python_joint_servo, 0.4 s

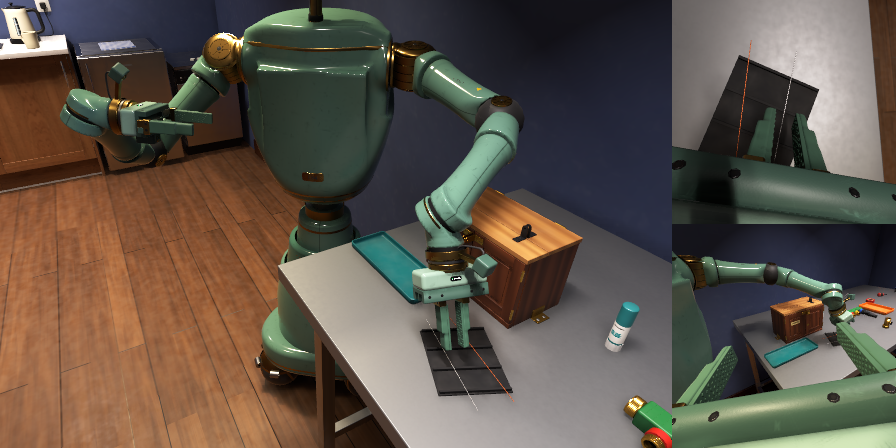R joints 47 32 -10 99 -90 105 -91, 459 -149 1168, -14 99 -9, 98 15 16, 110. L joints 89 40 -97 68 -136 69 43, 673 355 905, 45 18 -88, 39 -92 1, 20. Torso joints 324. Camera 1214 256 1450, -84 -15 -53, -18 98 0
right.servo_j([0.818, 0.559, -0.168, 1.724, -1.575, 1.826, -1.588])
right.gripper.move(0.110)
left.servo_j([1.551, 0.706, -1.701, 1.183, -2.372, 1.202, 0.745])
left.gripper.move(0.020)
torso.move(0.324)

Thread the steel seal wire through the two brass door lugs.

left.servo_j([1.492, 0.678, -1.688, 1.127, -2.378, 1.137, 0.768])
